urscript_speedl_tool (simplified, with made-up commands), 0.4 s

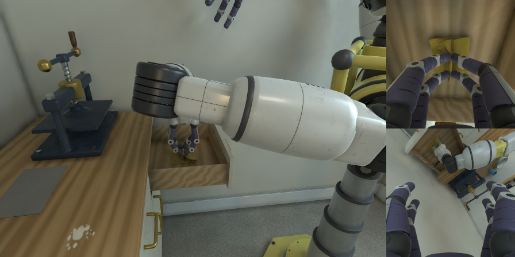R 87 -10 1030, -56 82 -9, -41 -37 -84, 202, tips 29 -117 235, 29 116 235, -29 116 235, -29 -116 235. L -58 614 964, -4 100 0, 99 4 10, 0, tips 29 12 234, 29 -13 234, -29 -13 234, -29 14 234. Camera 1350, -1 46 89, 100 1 0

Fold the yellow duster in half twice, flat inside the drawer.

right: speedl(in_tool([0.000, 0.000, 0.000, 0.00, 0.00, 0.00]), a=5)
right: rq_move(0)
right: set_thumb([0.000, 0.000, 0.000])
right: set_index([0.000, 0.000, 0.000])
right: set_middle([0.000, 0.000, 0.000])
right: set_ring([0.000, 0.000, 0.000])
left: speedl(in_tool([0.004, -0.033, -0.075, 0.19, 0.00, 0.06]), a=5)
left: rq_move(255)
left: set_thumb([0.000, 0.000, 0.000])
left: set_index([0.000, 0.000, 0.000])
left: set_middle([0.000, 0.000, 0.000])
left: set_ring([0.000, 0.000, 0.000])
